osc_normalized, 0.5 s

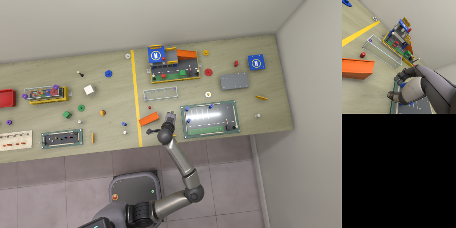R 518 -347 109, 0 -1 -100, 91 -41 1, 26, tips 13 20 105, 20 59 106, 5 59 106, -8 34 56. Base. Camera 353 -340 1319, 16 -2 -99, -14 -99 0

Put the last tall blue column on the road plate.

[0.069, 0.749, -0.002, 0.000, 0.000, 0.000, 0.24, 0.000, 0.000, 0.000, 0.000, 0.000, 0.000, 0.000, 0.000, 0.000, 0.000, 0.000, 0.000, 0.000, 0.000, 0.000]
